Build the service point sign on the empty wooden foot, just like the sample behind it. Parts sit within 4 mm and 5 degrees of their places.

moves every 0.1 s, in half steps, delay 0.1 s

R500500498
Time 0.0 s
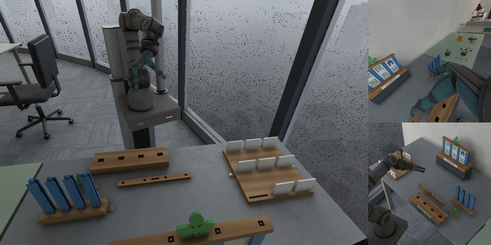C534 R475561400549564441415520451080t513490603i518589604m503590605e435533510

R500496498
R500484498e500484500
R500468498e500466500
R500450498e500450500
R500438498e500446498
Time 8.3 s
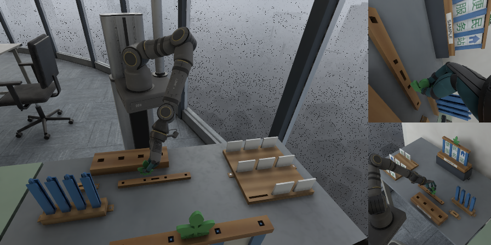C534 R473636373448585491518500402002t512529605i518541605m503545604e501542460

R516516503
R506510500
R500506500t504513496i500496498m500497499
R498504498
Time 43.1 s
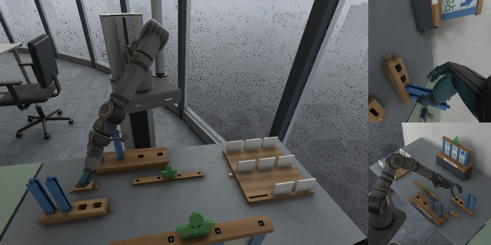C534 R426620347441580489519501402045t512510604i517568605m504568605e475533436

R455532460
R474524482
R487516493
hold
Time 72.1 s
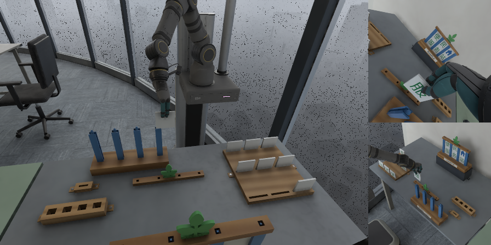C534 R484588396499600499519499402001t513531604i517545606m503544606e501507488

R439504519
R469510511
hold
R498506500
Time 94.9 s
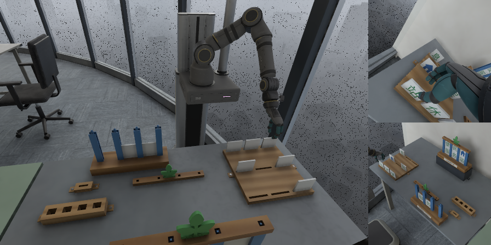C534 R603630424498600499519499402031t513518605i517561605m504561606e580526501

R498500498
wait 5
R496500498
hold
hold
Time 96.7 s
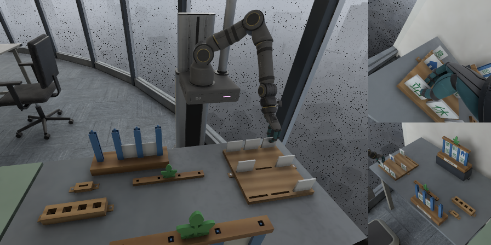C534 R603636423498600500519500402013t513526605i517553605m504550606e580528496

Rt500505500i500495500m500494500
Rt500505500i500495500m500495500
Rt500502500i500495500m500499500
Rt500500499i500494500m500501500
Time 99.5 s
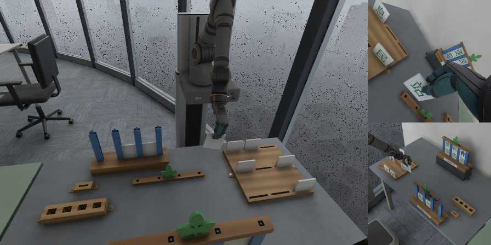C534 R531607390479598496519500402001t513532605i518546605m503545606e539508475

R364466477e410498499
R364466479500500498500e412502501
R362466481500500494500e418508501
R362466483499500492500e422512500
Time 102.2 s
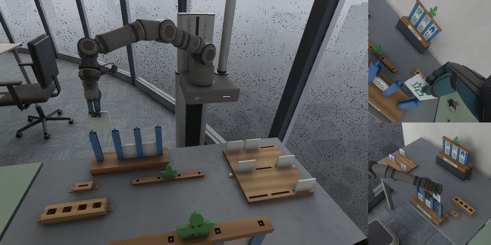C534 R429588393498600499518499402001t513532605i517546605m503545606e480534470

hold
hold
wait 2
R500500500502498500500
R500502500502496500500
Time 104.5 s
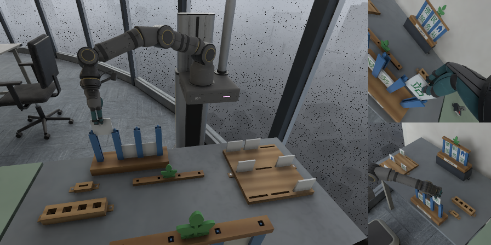C534 R429597393497600501526502403001t512531605i517546605m503545606e479540469

R500572500498502500500
R498584498498502500500
R500594498
R498596498500502500500
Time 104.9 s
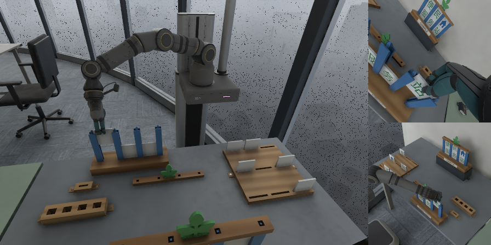C534 R429610393497600501525501403001t512531605i517546605m503545606e477543468

R500592500
R500582500
R500564500
R500542500
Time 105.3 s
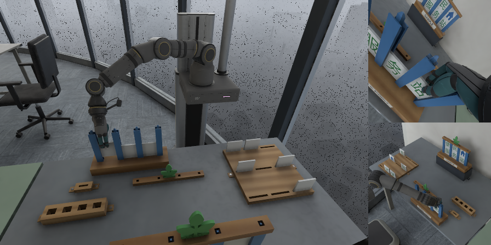C534 R428625393497600501524502403001t512531605i517546605m503545606e475551467

R500522500
hold
hold
hold
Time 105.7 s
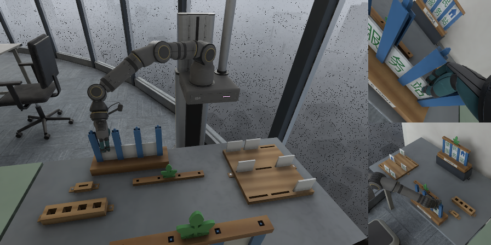C534 R428629393497600501524501403001t512531605i518546605m503545606e475555467

R500500500t500509497i500494498m501496499
Rt500503499i500498499m500499499
R500498500t500499500i500501500m500501500
Rt500499500i500501500
R500490498t500498500i500502500m500502500
R500476498t500498500i500503500m500503500
R502446498t500495500i500506500m500507500
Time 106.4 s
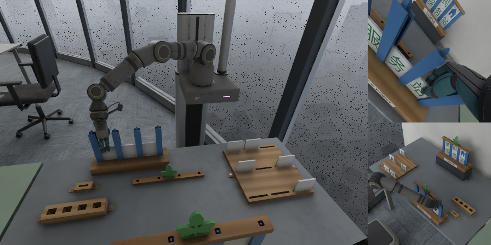C534 R428629393497600501524501403005t513529605i518548605m503547606e475554467

R502418500t500491500i500510500m500511500
R502394500t500489500i500511500m500512500
R504384498
R517390483502500504500t500496499i500505500
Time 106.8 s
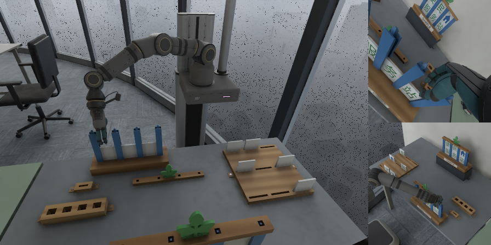C534 R428614393497600501524501403025t513520605i518558605m503558606e476547468

R536406469507500509500
R571436456510500521500
R601462456515500531500
R626486470515500537500
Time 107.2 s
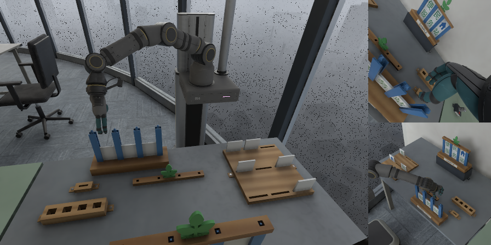C534 R435599388489599504523507403030t513518604i518561605m503561606e482537467

R637500485513500537500
R639510503511498535500
R639516511509498531500
R638520519504498526500
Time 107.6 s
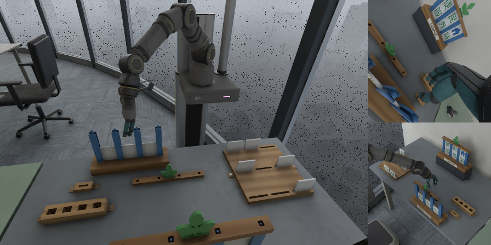C534 R458599386468594512521519404030t513518604i518561605m503561606e500520466

R638522523502498520500
R637524527499498514500
R635526529497498510500
R633528531493498507500
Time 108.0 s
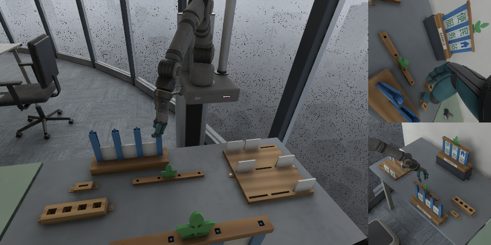C534 R481603390456589511519522404030t513518604i518561605m503561606e517511469

R631528533490500503500
R631530535490500501500
R631530535488500499500
R631532535488498499500
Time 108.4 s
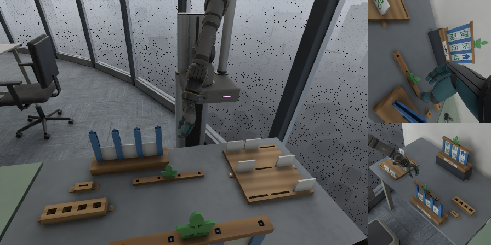C534 R504608396454589506519516403030t513518604i518561605m503561606e533508473

R632532537486498499500
R630532539488500499500
R630532539488500499500
R628534540488500501500
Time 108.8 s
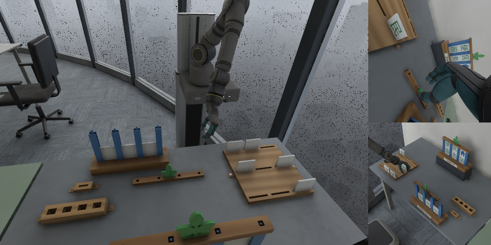C534 R526614402455589499519508402030t513518604i518561605m503561606e553511479

R628536542488500503500
R626538542490500505500
R624540542493500507500
R616544541494500504500
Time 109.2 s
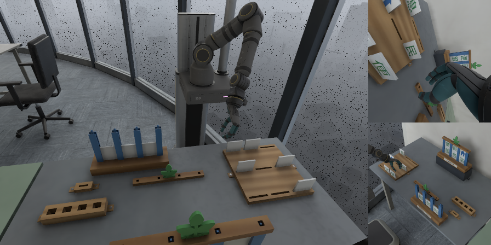C534 R548620410453588493519502402030t513518604i518561605m503561606e574521492

R601548536496500502500
R568544526
R535536515
R510522505500500500500
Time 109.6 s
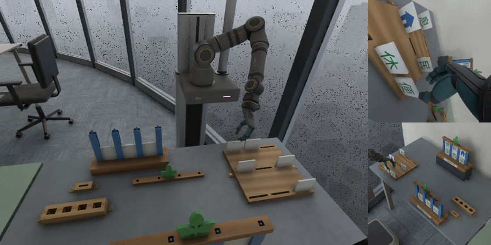C534 R564627416452587491519500402030t513518604i518561605m503561606e585536506

R502512500
hold
R498502498
hold
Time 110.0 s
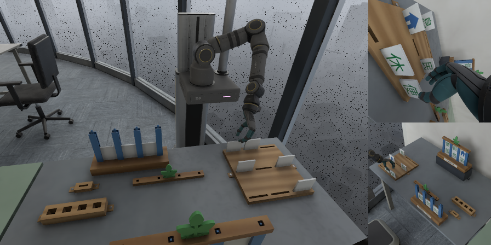C534 R565630416452587491519500402030t513518604i518561605m503561606e587539506

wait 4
R494500499
hold
hold
hold
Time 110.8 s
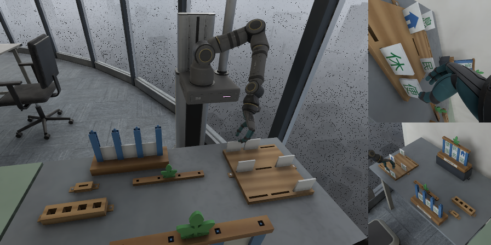C534 R565630416452587491519500402030t513518604i518561605m503561606e587538506

R498498500
hold
R498500500t500502500i500497500m500496500
R496506498t500505500i500495500m500494500
R492514497i500495500
R486524495i500494500m500494500
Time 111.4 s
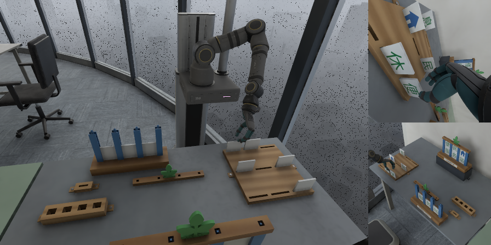C534 R564630416452587491519500402024t513520604i518558605m503557606e587538506

R482532496t500503501i500494500m500494500
R484532497t500503501i500494500m500494500
R486524497t500504500i500494500m500494500
R492514499t500506500i500494500m500494500
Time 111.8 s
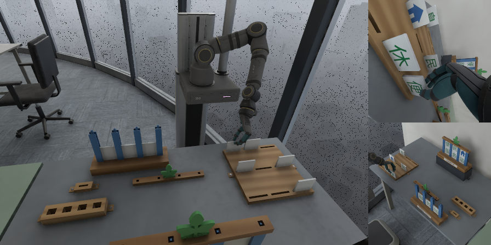C534 R562636415451587491519500402014t513524605i518551606m503550606e588541503

Rt500507500i500494500m500494500
Rt500506500i500494500m500494500
Rt500506499i500495499m500496499
Ri500497498m501498498
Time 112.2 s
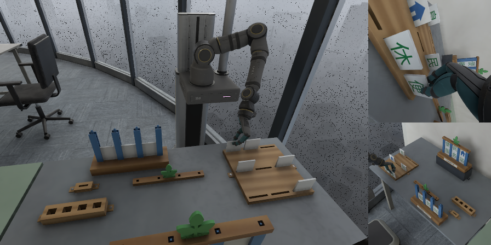C534 R561637415452587491519500402003t513529605i518545606m503545606e588542502

Rt501509497i499496498m501497498
R498496500t501513495i499494497m501496497
R498490498i499493497
R496474494i500492497m500494497
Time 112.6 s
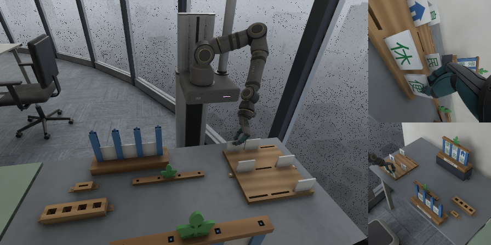C534 R561636415452587491519500402001t513531605i517545605m504545606e588542502

R489456487m500494498
R467440471
R442432455
R413430447
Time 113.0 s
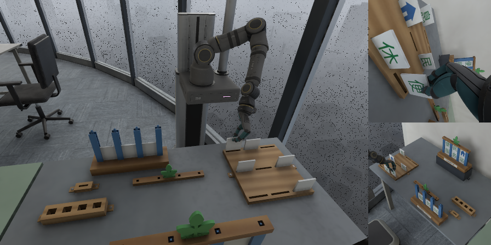C534 R559629413452587491519500402001t513530604i519544605m503544606e586537501

R395430448
R384432457
R379434464
R377436470
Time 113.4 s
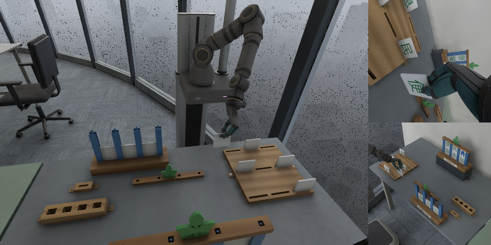C534 R541617404452587491519500402001t513530604i519544605m503544606e575523490

R375438472
R374440476
R372440479
R372442480
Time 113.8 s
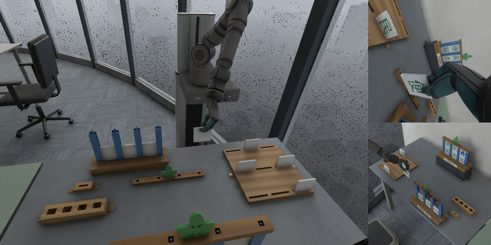C534 R520606399452587491519500402001t513530604i519544605m503544606e557512483

R372444484
R383450488
R393454493
R403460496
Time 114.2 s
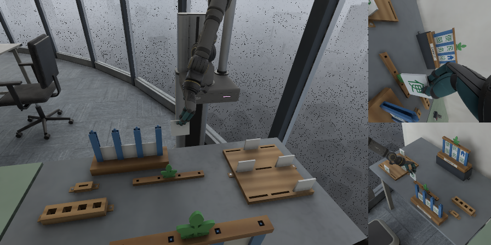C534 R498597397452587491519500402001t513530604i519544605m503544606e537505482

R408466500
R412470503
R414472507
R415476515
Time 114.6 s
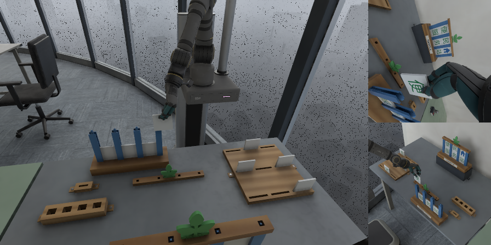C534 R483591397451587491519500402001t513530604i519544605m503544606e522503484

R418484525
R438496525
R463504517498502500500
hold
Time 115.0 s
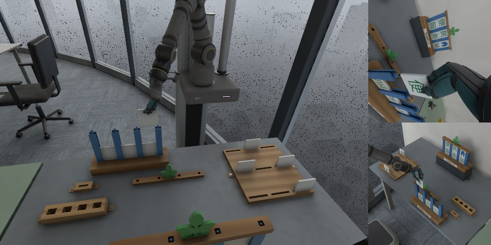C534 R470589400452587491519500402001t513530604i519544605m503544606e511503489

R498508500
R500504500
hold
hold
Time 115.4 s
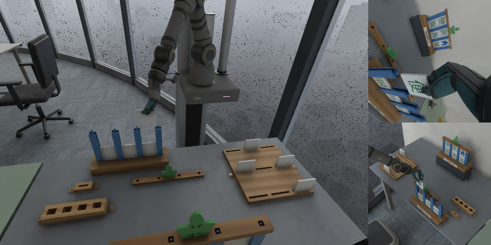C534 R469590401451587491518499402001t513530604i519544605m503544606e510503489

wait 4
R502502500t502512496m501494496
hold
hold
hold
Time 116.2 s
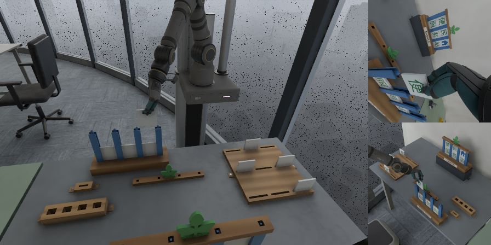C534 R470590401451587491518499402001t514530605i519544605m504543605e510503489

R500498498500498500500
R500498498500496502500
R500500498500492504500
R500504498500492504500
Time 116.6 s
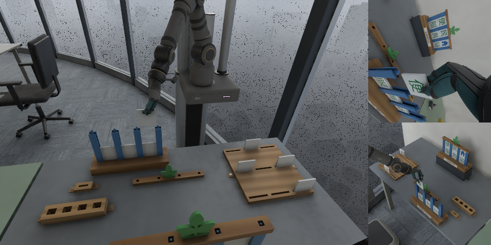C534 R469590401451587490519500402001t514530605i519544605m504543605e510503490

R500512500500494502500m499495498
R500520500
R500526500
R500526498
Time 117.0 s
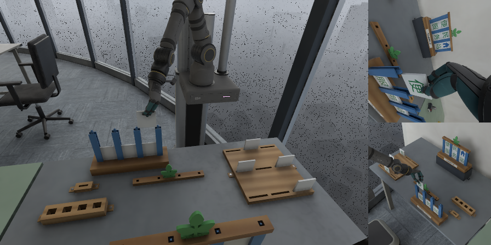C534 R470592401450586488523500403001t514530605i519544605m503543605e508504490

R500520498
hold
hold
hold
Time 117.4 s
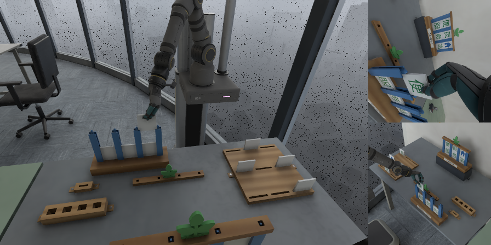C534 R469595401450586488523500403001t514530605i519544605m503543605e508504487

R500494500
R500488500
R500476500
R500466498
R500464498
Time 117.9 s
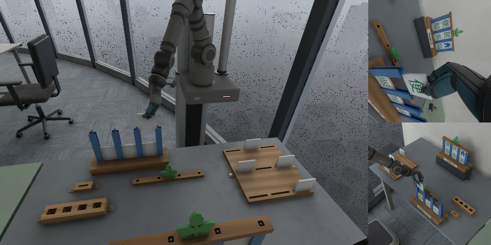C534 R470594401450586488523500403001t514530605i519544605m503543605e508504488

R500468498
Rt500512496
R500494498
R500504500
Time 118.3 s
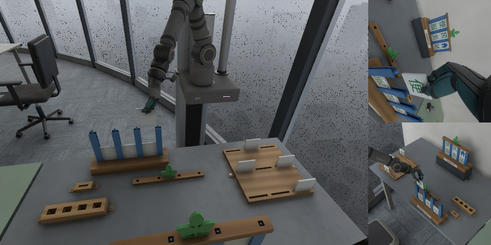C534 R469588401450586488523500403001t514530605i519544605m503543605e509503491

R500506500
R500504500
hold
hold
